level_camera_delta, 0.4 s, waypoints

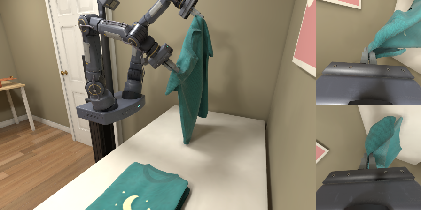R 81 124 805, 74 66 13, -62 58 53, 4. L 240 -125 1076, 72 57 -40, -50 82 28, 3. Base. Camera 580, 0 34 94, 100 1 0

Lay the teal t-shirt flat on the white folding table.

R527591586542481499496 L499499499500500500497 B500500500
